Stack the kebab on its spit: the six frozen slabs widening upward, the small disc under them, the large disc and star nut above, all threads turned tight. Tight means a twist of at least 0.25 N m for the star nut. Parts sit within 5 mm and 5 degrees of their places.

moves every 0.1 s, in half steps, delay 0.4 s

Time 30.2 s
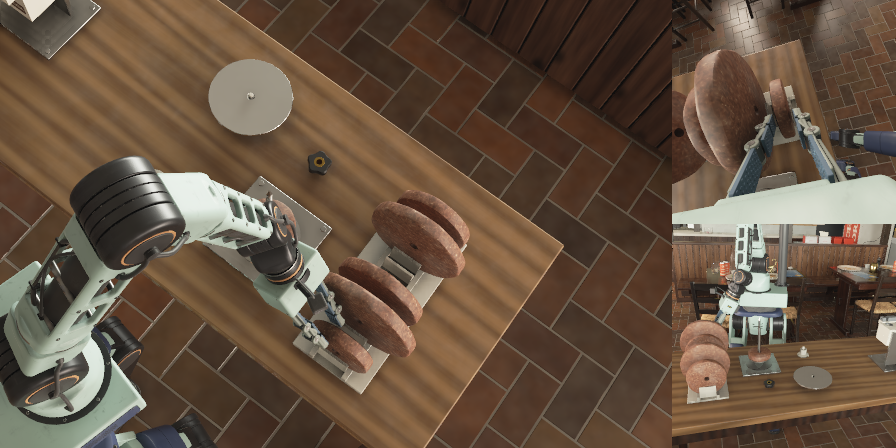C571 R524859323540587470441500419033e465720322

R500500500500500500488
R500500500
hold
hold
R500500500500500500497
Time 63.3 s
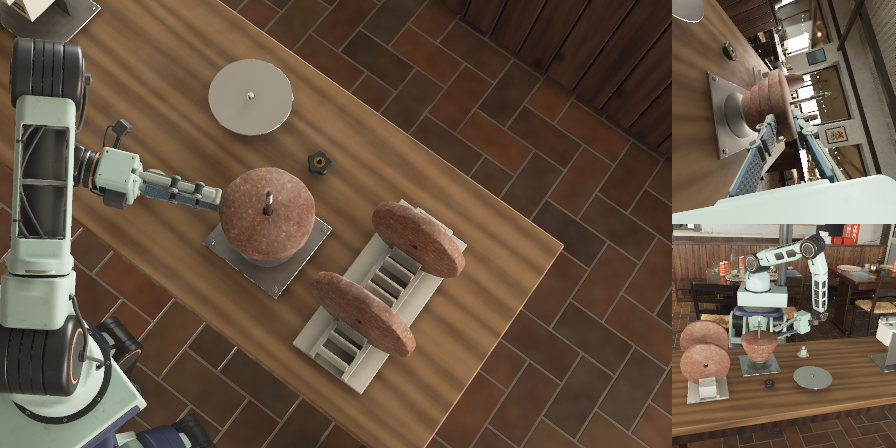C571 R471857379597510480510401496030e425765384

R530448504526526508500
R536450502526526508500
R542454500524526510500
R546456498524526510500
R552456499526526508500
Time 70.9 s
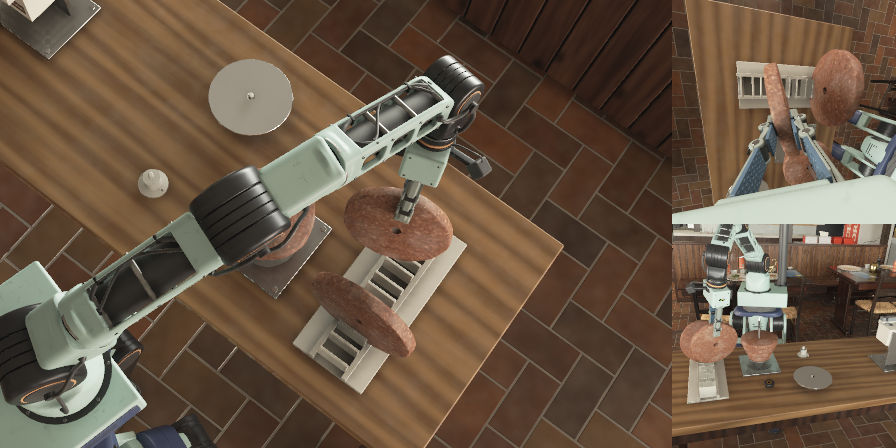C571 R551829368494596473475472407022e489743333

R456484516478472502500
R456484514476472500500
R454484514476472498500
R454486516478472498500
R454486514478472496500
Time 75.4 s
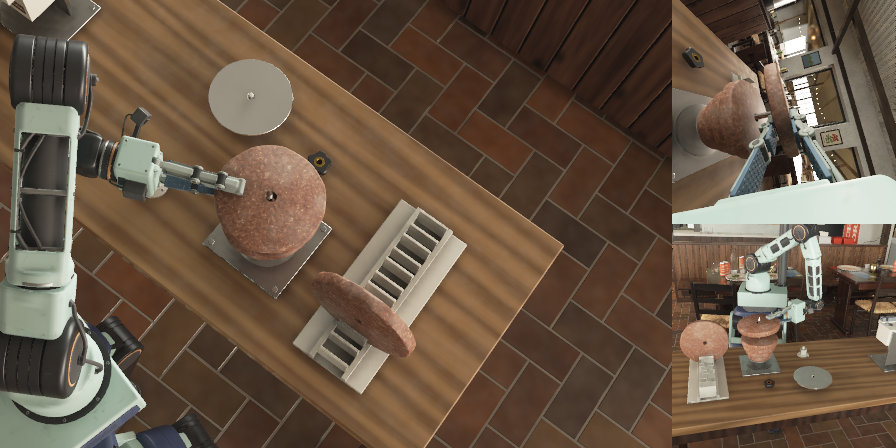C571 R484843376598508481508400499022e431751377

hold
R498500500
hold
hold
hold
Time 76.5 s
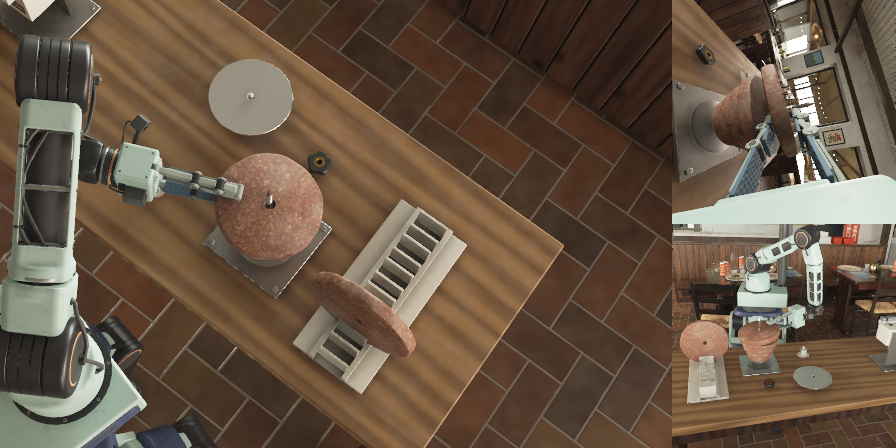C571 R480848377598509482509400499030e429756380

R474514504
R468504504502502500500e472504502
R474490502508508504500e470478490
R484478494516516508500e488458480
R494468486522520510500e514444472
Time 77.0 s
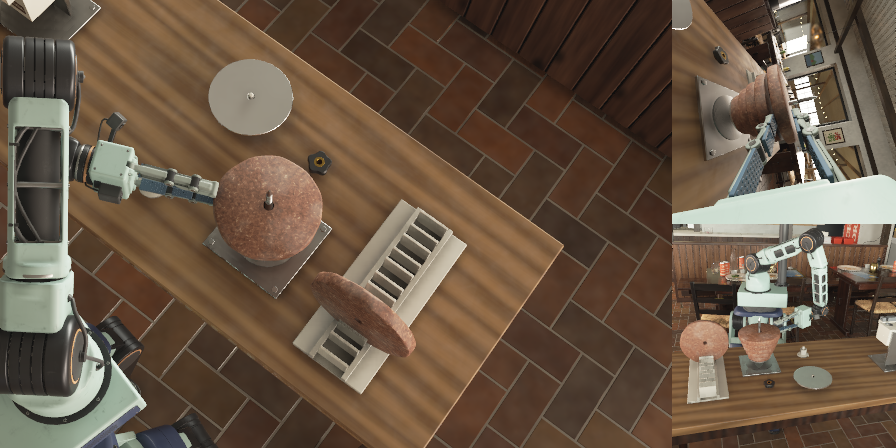C571 R471851378598509482508400499030e424761382

R502460480524524510500
R510460474526526510500
R518462472526526510500
R524466472526526510500
R530472470526528510500
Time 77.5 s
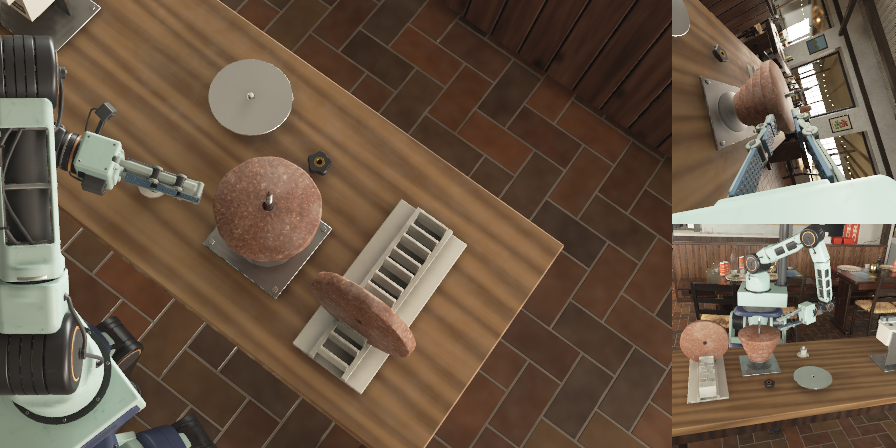C571 R466846377595517472513402484030e423749376

R536478470526528510500
R542480470526526510500
R544484470524526510500
R546486472524526510503
R548488471526526510500
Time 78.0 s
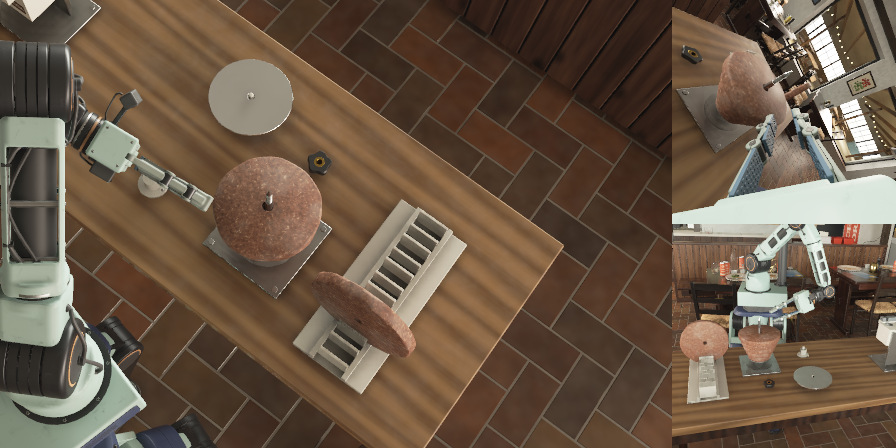C571 R472837369583535456515411457030e433732363

R548488471526524510500
R548488471526526510500
R550490471526526510500
R552490471526526510500
R550490471526526510500
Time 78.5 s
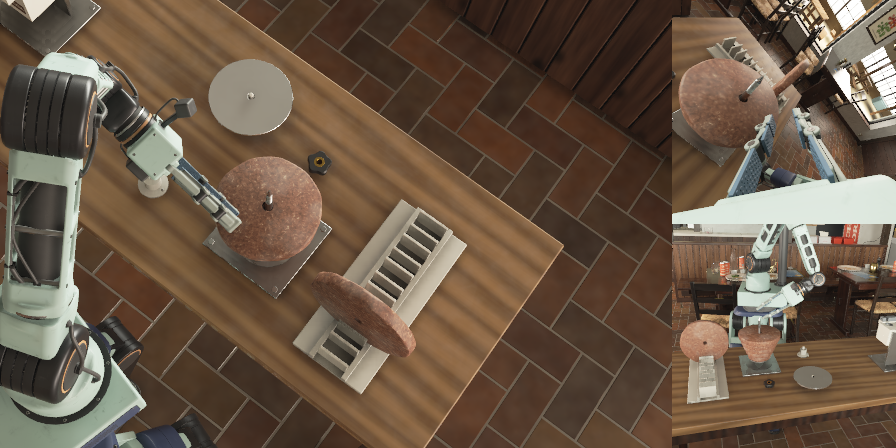C571 R485833361566554448510425434033e441721346

R550492473526526510500
R552492473526524510500
R552490471526524510500
R550490471526526510500
R552492471526526510500
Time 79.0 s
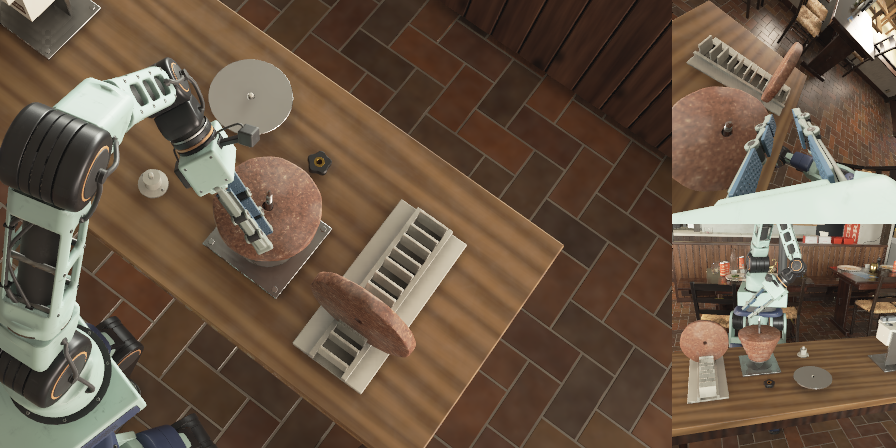C571 R498831353547573450497444417033e445714331

R552492473526526508500
R550492473526526508500
R550492471526526510500
R552494471526524510500
R552494471526524510500
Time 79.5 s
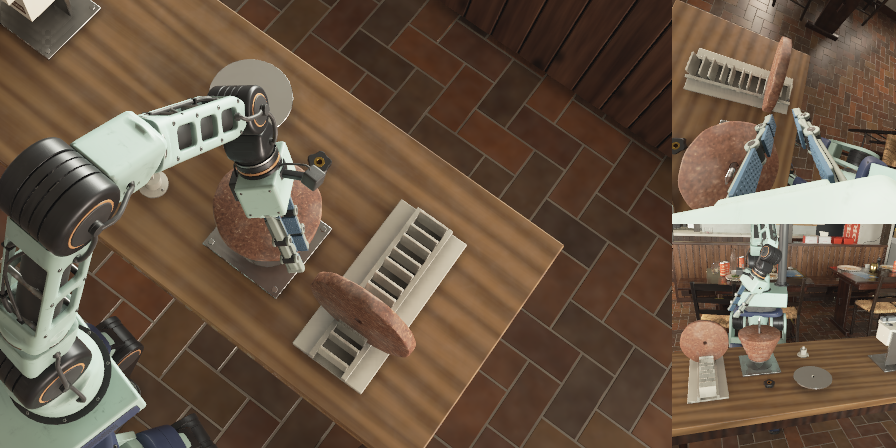C571 R513828345528587460481465409033e448712321

R552494473526526510500
R552494473526526508500
R550494473526524508500
R544496472524522508500
R538498476520520508500
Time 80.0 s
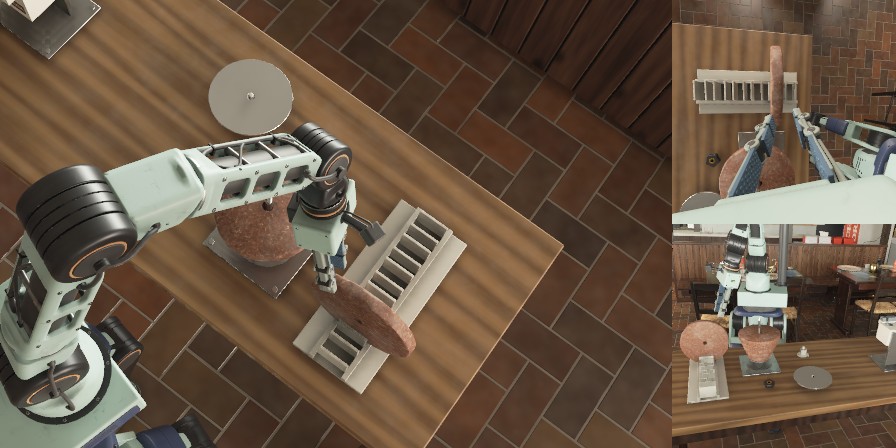C571 R527826337511597478461484409033e454713314

R528500482514514506500
R516500492508508502500
hold
hold
hold
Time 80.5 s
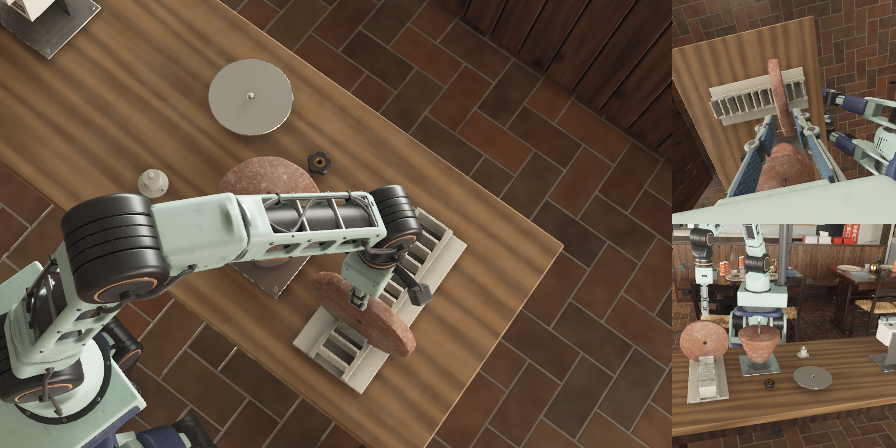C571 R539825330500600498443499418033e463716309

R498516498
R498534496
R500546496
R502550500
R500554500
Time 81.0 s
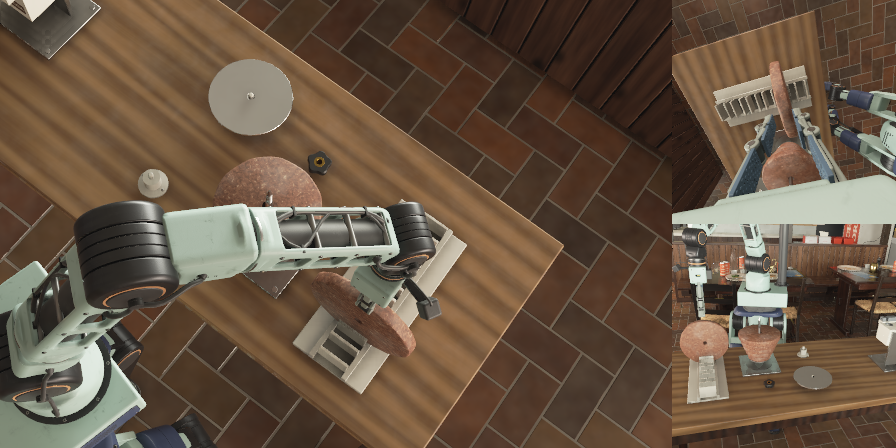C571 R540826329500600500441501419033e464716309

R500552500
R500544500
R500532500
R500518500
R500506500
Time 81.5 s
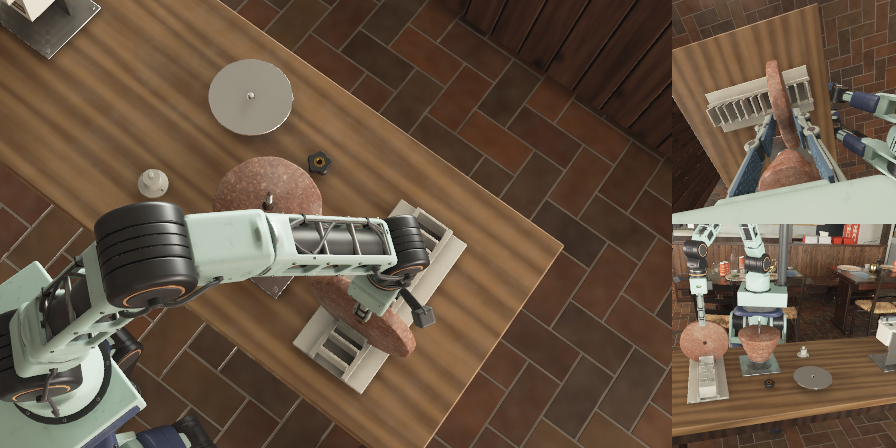C571 R540839329500600500441500419033e470719311

hold
R500500500500500500485
hold
hold
hold
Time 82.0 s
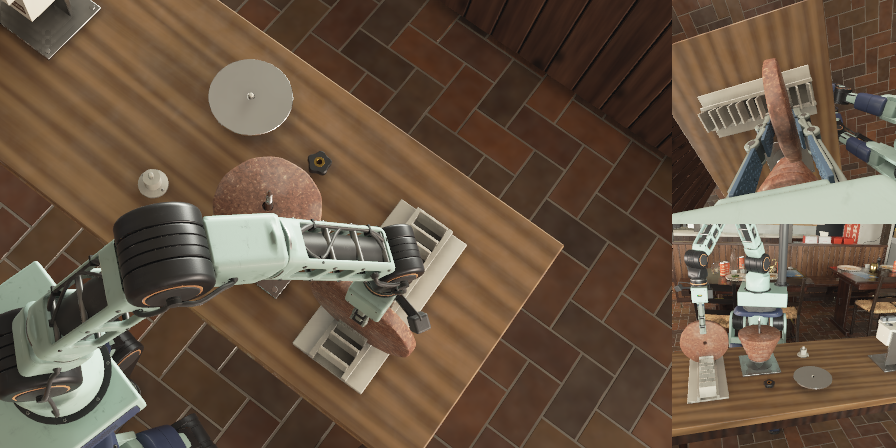C571 R540845329500600500441500419033e472721311

hold
hold
R500500500500500500493
R500500500500500500504
hold
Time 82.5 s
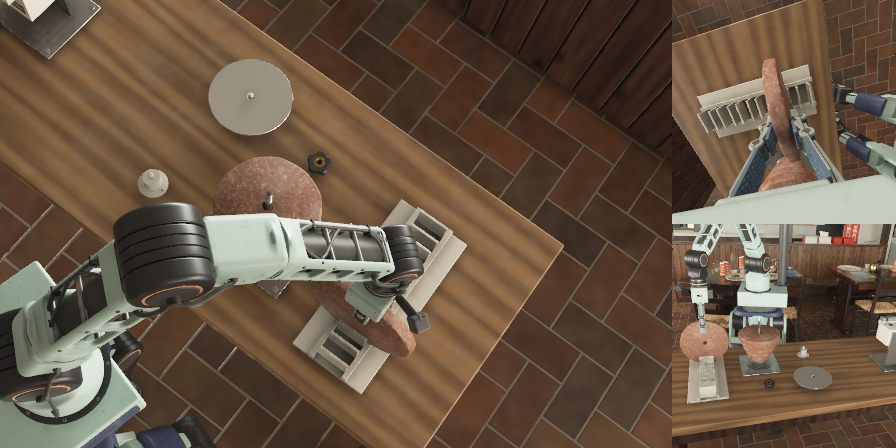C571 R540845329500600500441500419022e472721311

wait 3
R500486500
R500472500
R502462500
R500462500
R500472500
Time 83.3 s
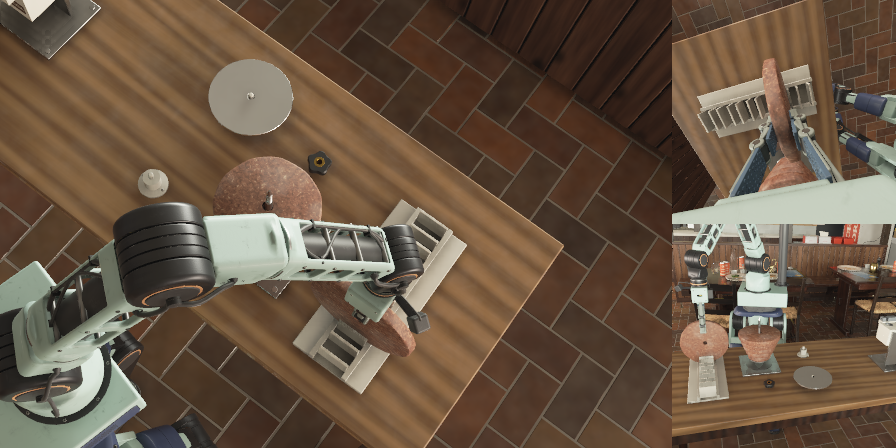C571 R540845329500600500441500419022e472721311

R500484500
hold
hold
R500482500
R498470500498498500500
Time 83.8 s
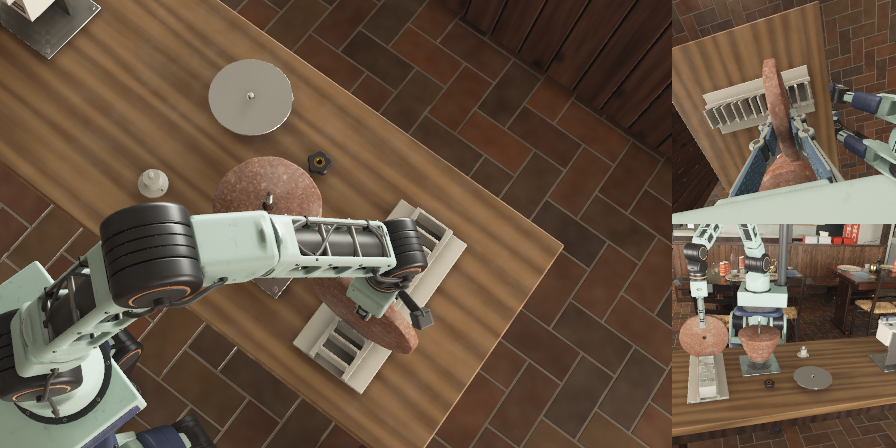C571 R540838329500600500441500419022e469719310

R498464500496494502500
R494470502494490504500
R490478508490484506500
R482484514484478508500
R476488518480474510500
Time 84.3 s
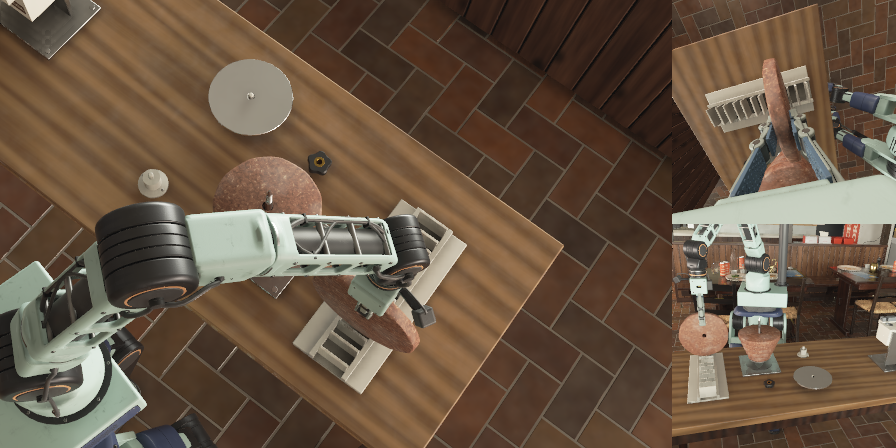C571 R540834329500600499442499418022e467718310

R472488520480472510500
R470488520480472508500
R470488522478472508500
R470490522478472508500
R470490524478472506500
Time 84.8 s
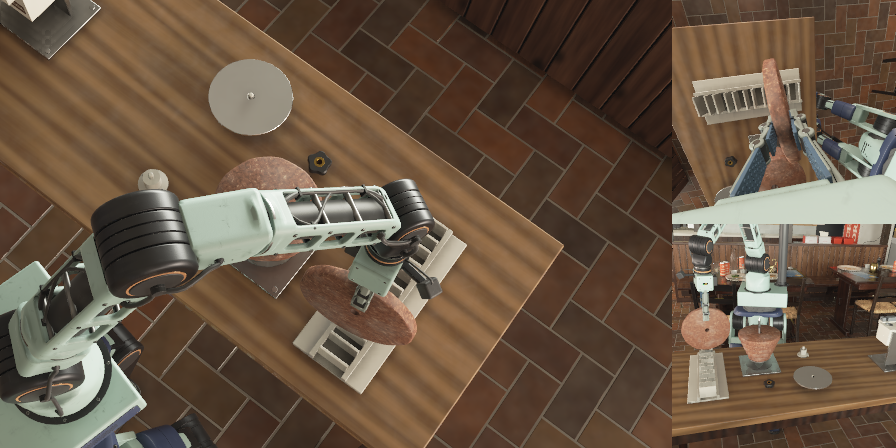C571 R536830332494599485459484410022e468719315

R468490522478472504500
R468488524478470504500
R468490522478472504500
R470490522478472502500
R470490522476472500500
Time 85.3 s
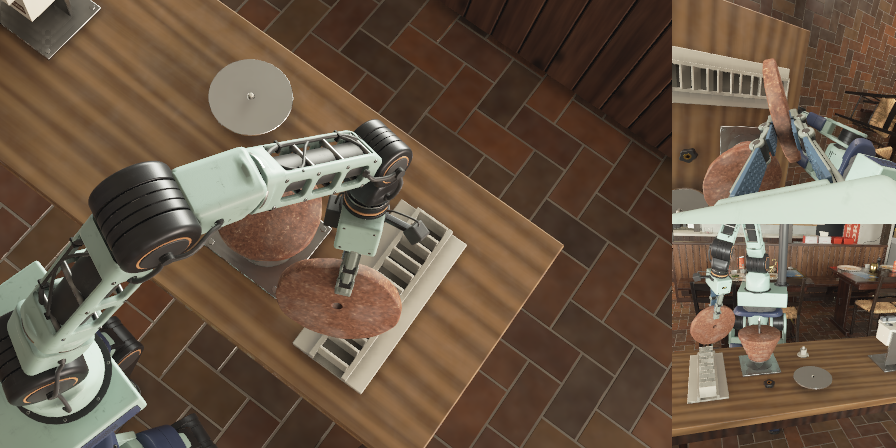C571 R528828338496593463485463408022e466720323

R468488524476472498500
R468490524476472498500
R470490524476472496500
R470490524476472496500
R468490526478472494500
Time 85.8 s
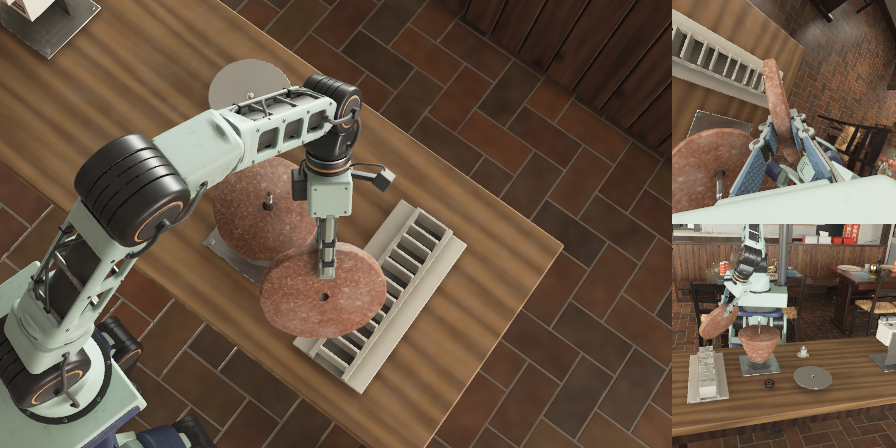C571 R520827344508583445510444418022e462720331

R468490524478472492500
R470490524478472490500
R470492524476472490500
R468492524478474490500
R470492526480474488500e468508532
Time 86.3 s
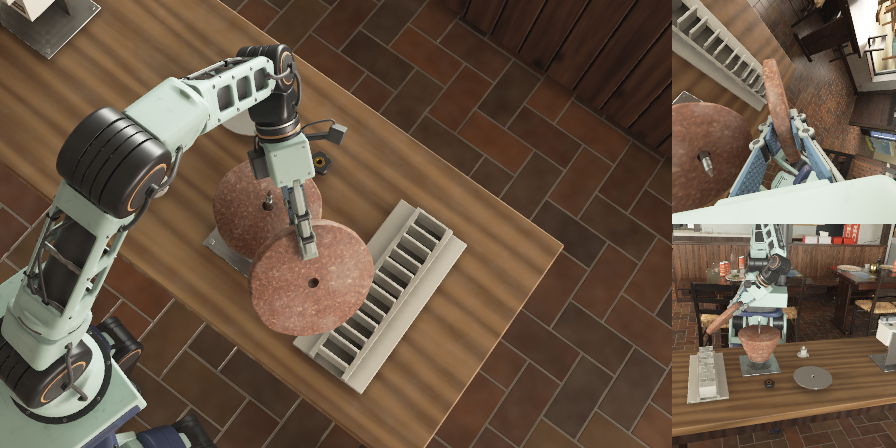C571 R511825351528570434526428436022e456721338

R470490524480472486500
R468492524480472484500
R468492526480472482500
R470494526482472482500
R470494524484474482500
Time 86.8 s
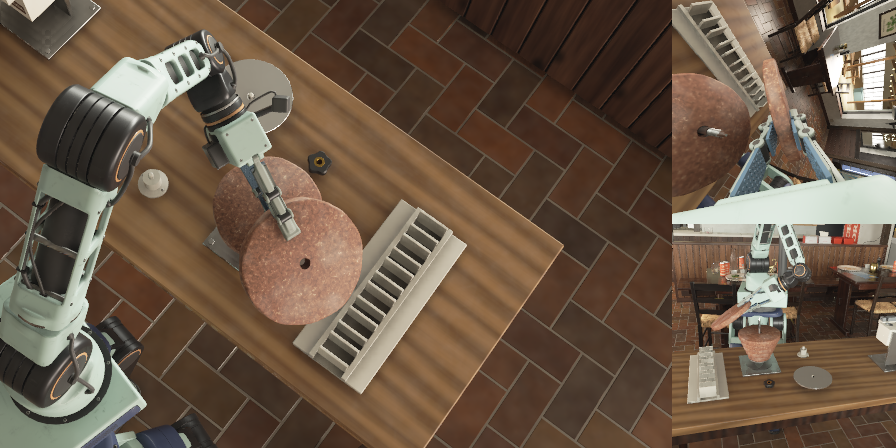C571 R504823357553553434532415458022e448723346

R470496524484474480500
R468496526484472480500
R468498528486472480500
R470498526488474478500
R470502526490474478500
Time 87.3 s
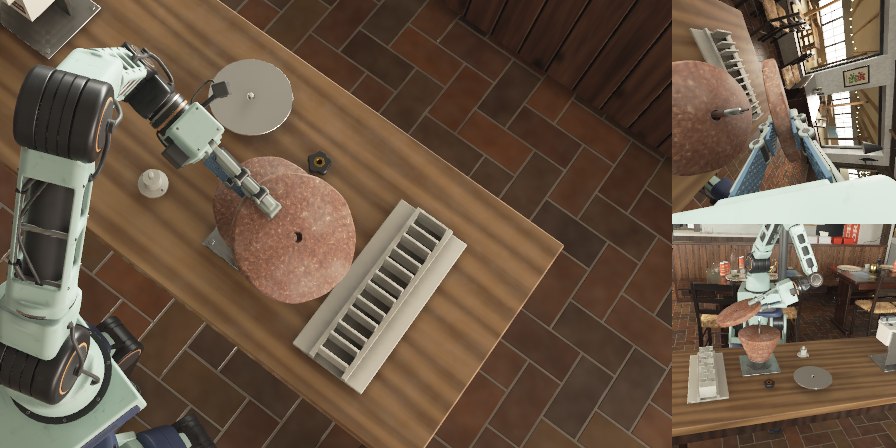C571 R495822364577533445526406480022e440727354

R470506524490474478500
R474508522492476480500
R478508518494480482500
R482506514496486486500
R486506512496490488500
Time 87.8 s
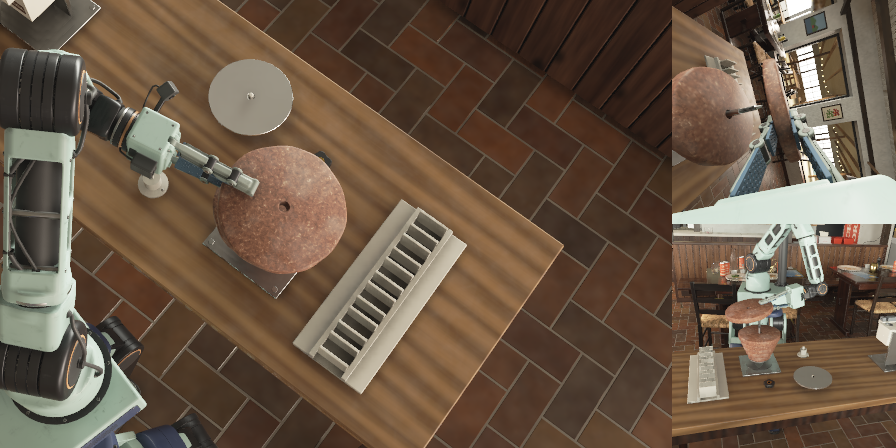C571 R487823372593513466512401495022e432734364

R492502506496494492500
hold
hold
hold
hold
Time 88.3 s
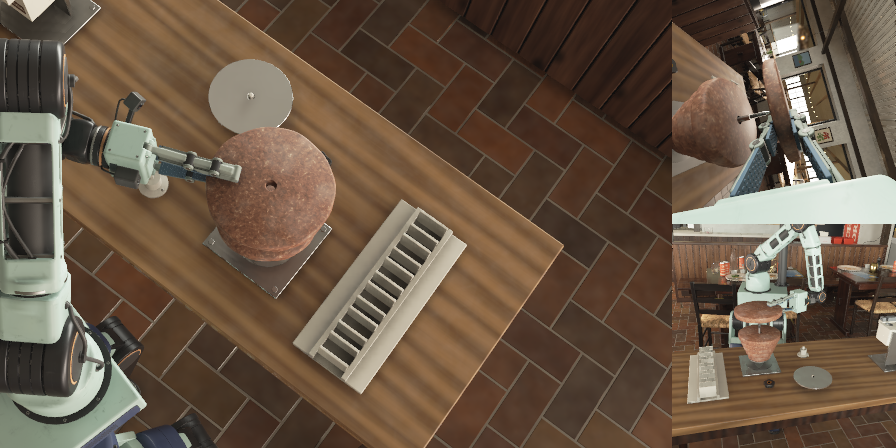C571 R482826376598501481501400500022e426741370

R500496500
hold
R502494500500500494500
hold
R500496498
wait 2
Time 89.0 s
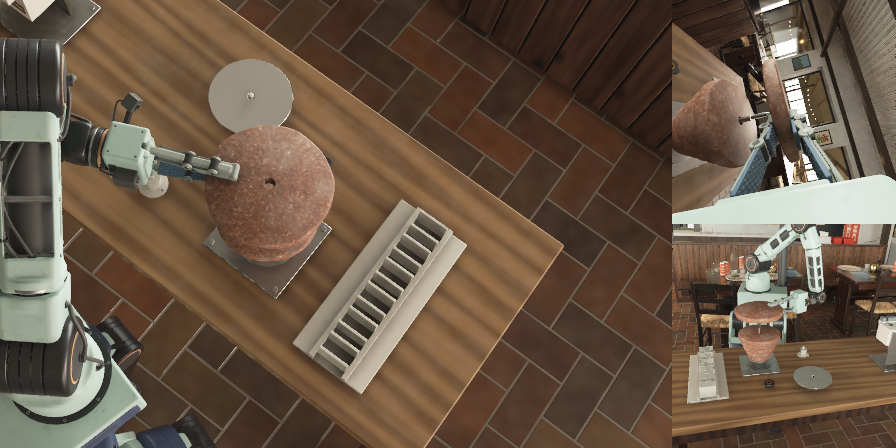C571 R482826376598501481501400501022e427740370

R500506500500500498500
R500518500500500502500
R504530500502500506500
R508538498502500508500
R508542498500500504500
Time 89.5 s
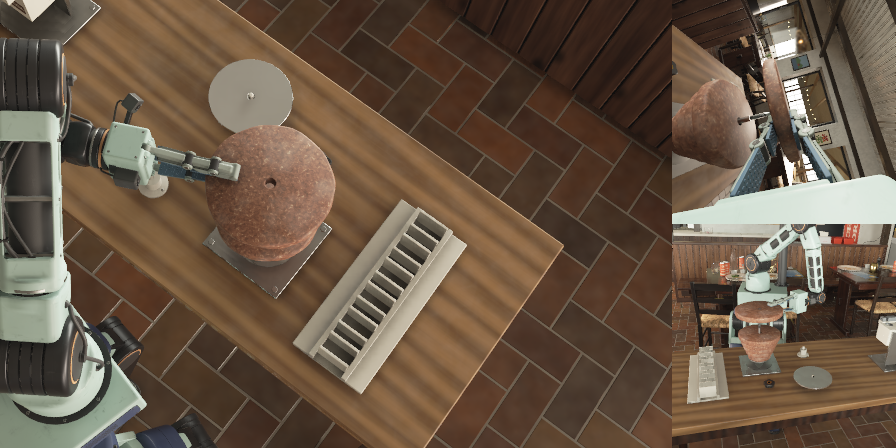C571 R482826376598500481500400500022e427741370

R502542500
R504534498
R504528498502500502510
R504514498502498502508
hold
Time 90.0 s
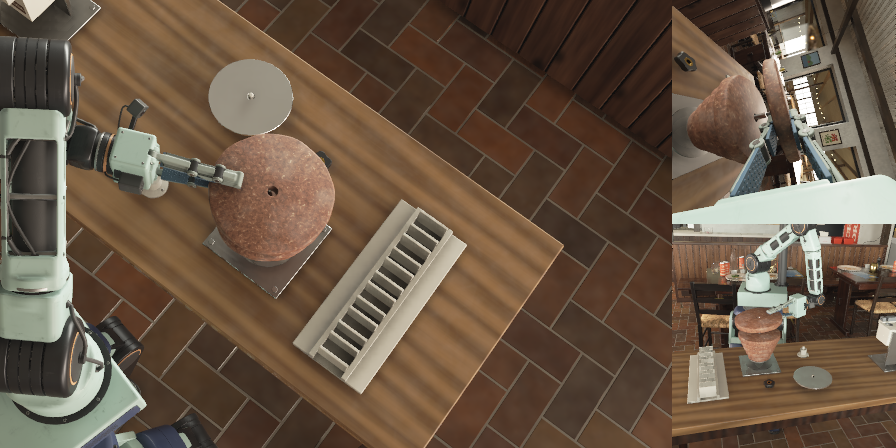C571 R483836376598508482508400499022e428746374

hold
hold
hold
R478498504
R456500508
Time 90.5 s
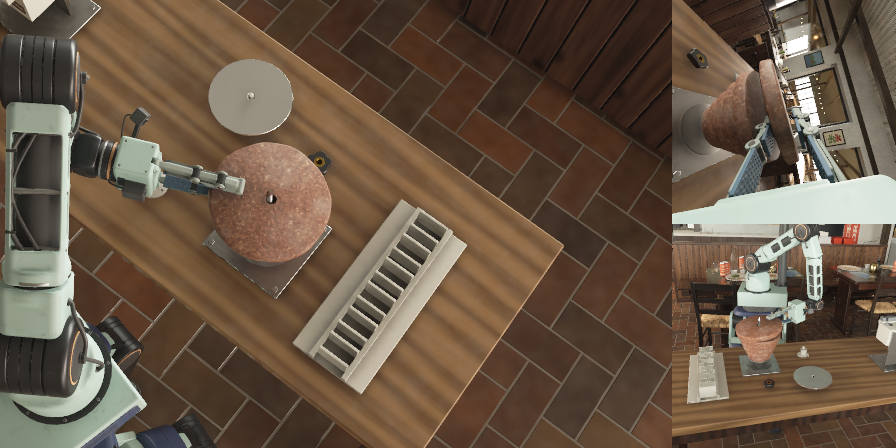C571 R483841376598509482509400498031e428748376

R444504509
R448508509
R460514508
R472518504
R474516504
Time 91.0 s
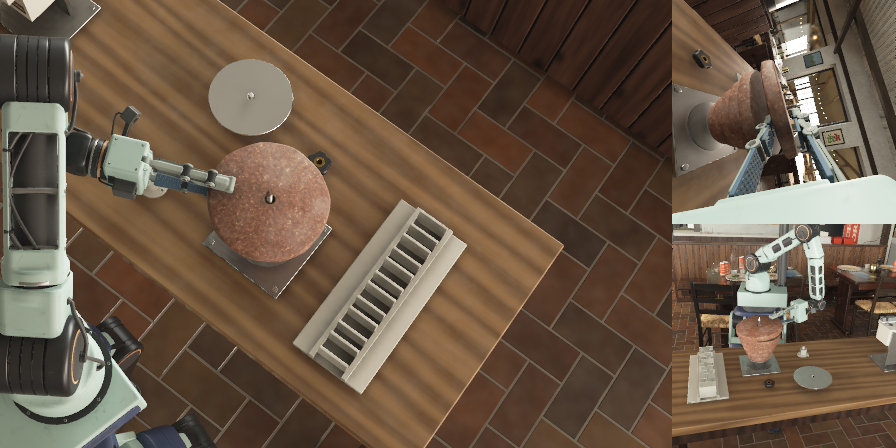C571 R477842377598509482509400498030e425750377

R474512508
R472512520500494500500
R472520536498486502500
R479536560498476502500
R487552582500470502500
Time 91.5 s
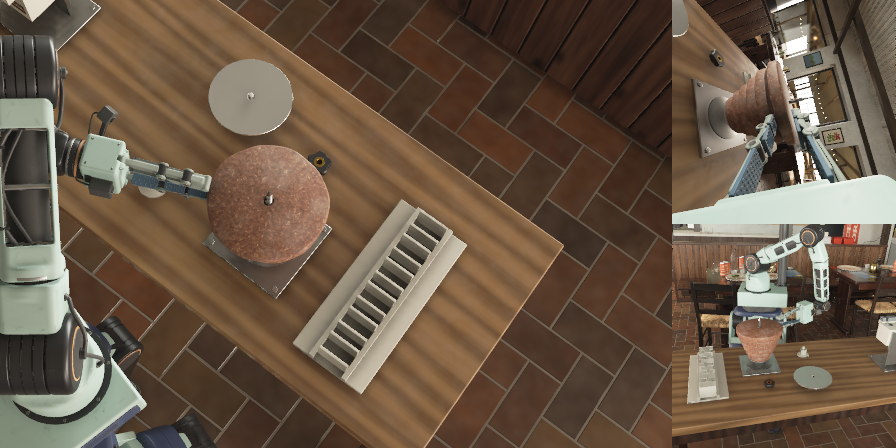C571 R468845379598508482508400498030e420755379

R493562592500468504500
R495566592500466504510
R495568594500466504500
R493568592500466504500e496554516
R493564588500468504500e498552514
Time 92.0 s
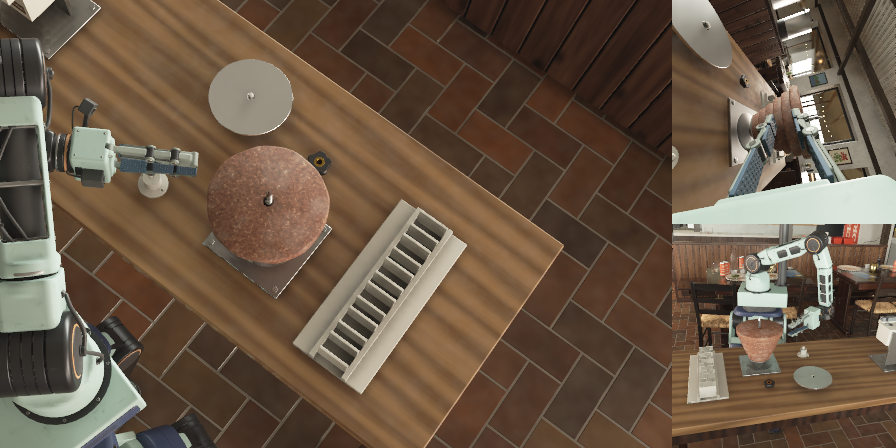C571 R463856396599510503510400501030e414764383

R495562582500468506500
R495550568500474504500
R497540552500480504500
R500522530500488502500
R500506510500494502500
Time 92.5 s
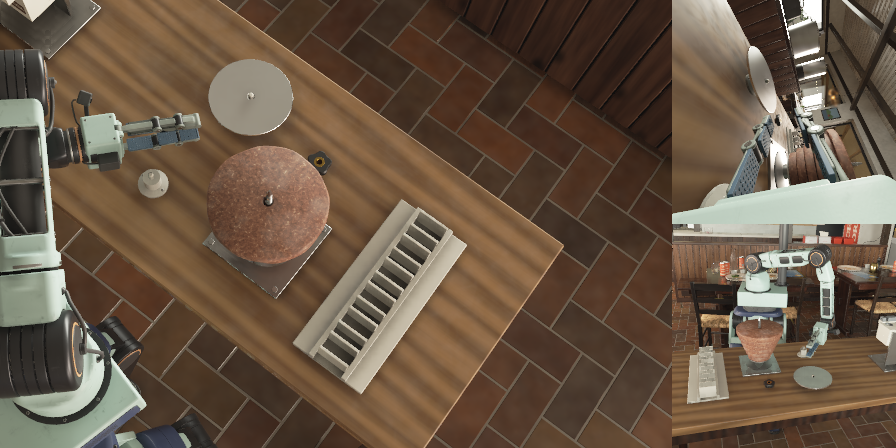C571 R462874420594512531512401504040e411779387

hold
hold
hold
hold
R502502500
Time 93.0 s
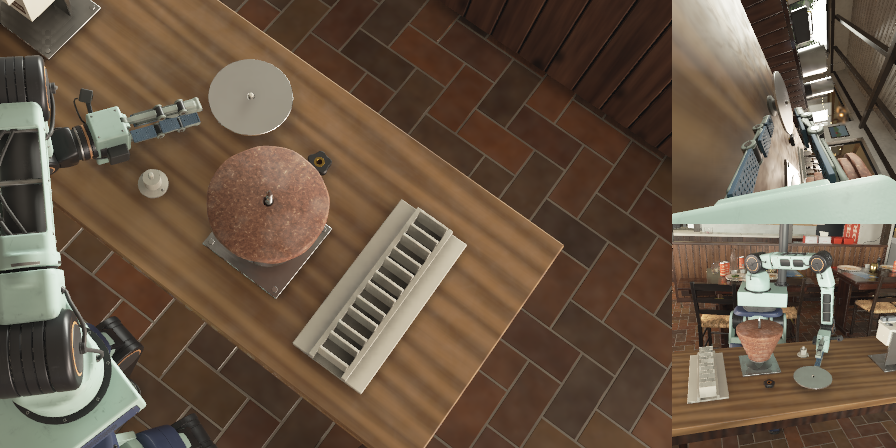C571 R461879427591513539512401505040e411783388

hold
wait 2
R514502504
R530504510
R544502516
R548500519
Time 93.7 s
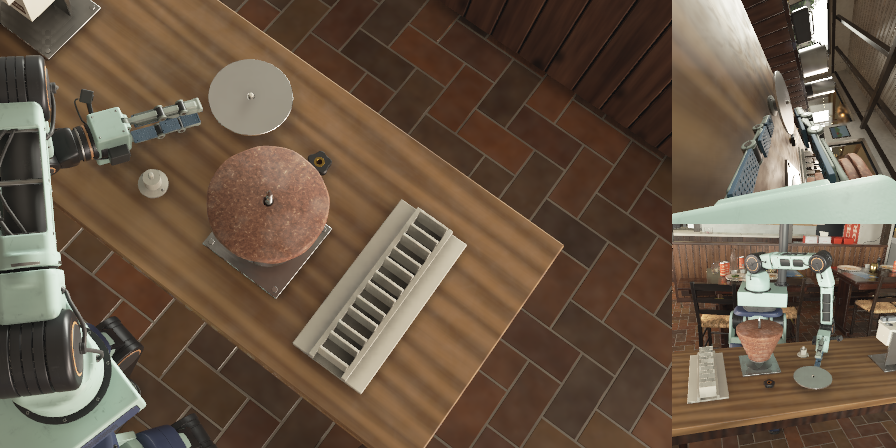C571 R461879427591514540513401505040e411783388

R542500518
R532500512
R516500506
hold
hold
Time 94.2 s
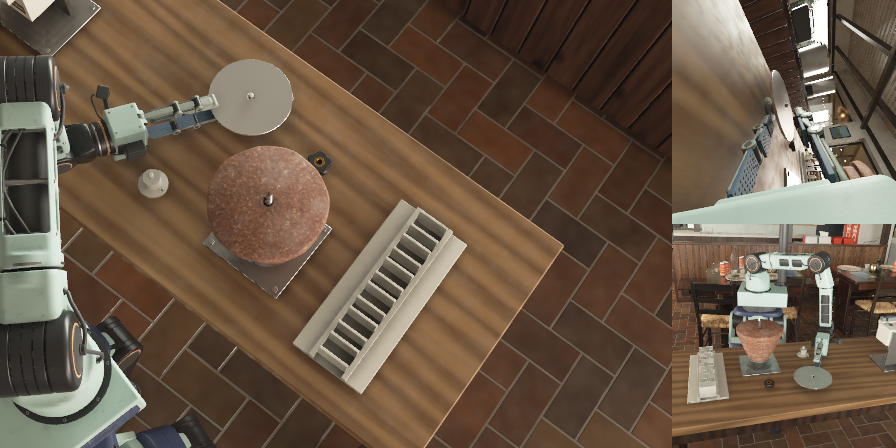C571 R471880431591514539513401505040e416784388

R500500500500500500460
hold
hold
hold
hold
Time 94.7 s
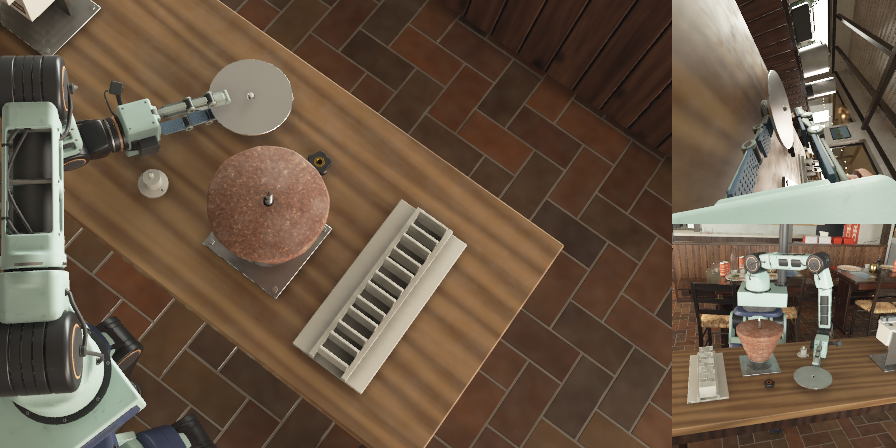C571 R474880432591514540513401505040e417783389

hold
hold
hold
hold
hold
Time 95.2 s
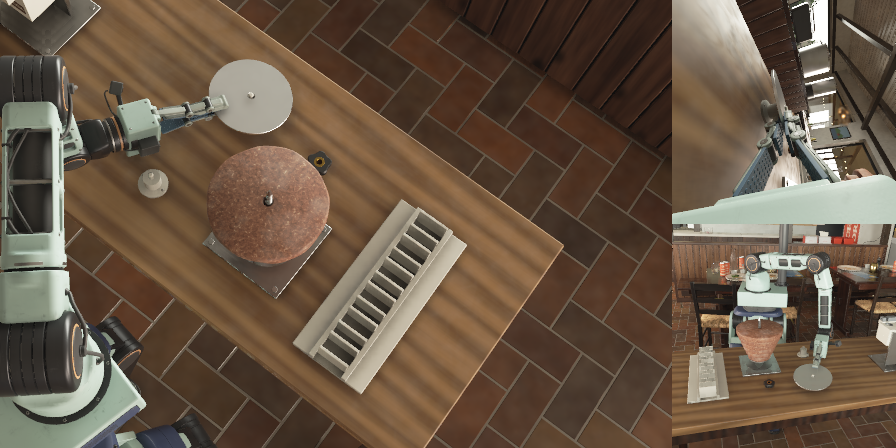C571 R474880432591514540513401505005e417783389

R498484500
R500464500
R500442498500502498500e508450490
R502430492500506496500
R504414482500510492500
R506402468500516490500
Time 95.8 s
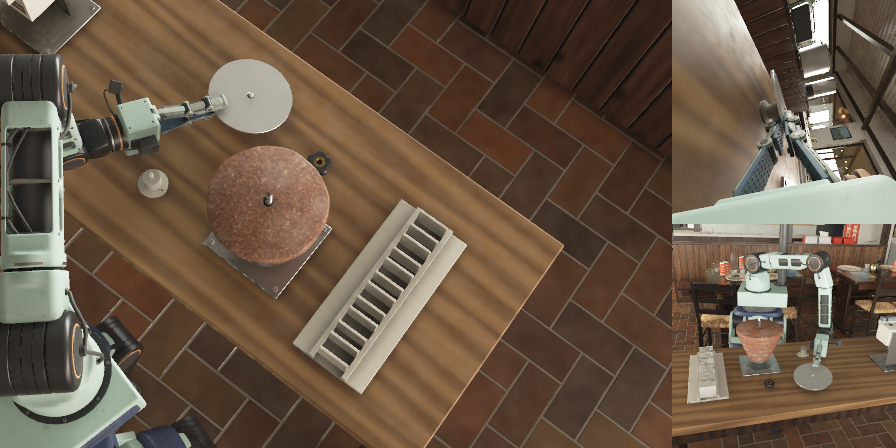C571 R474876432591515540513401506004e417780388

R508400456498518488500
R511404448498520488500
R513410436500522488500e504444474
R513416426500524488500e508452476
R515428416500526488500
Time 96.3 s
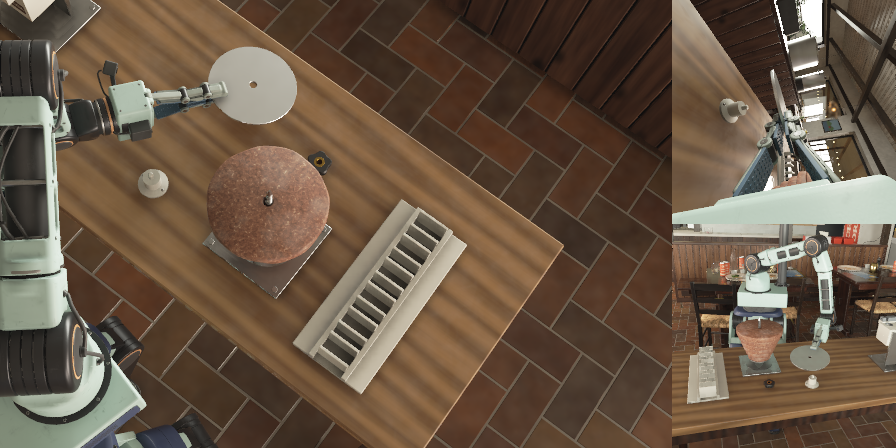C571 R475854426595511530509401506004e418761382

R515440408502528490500
R515452402502528492500
R515462398502528492500
R515478398504528494500
R513492406506526496500
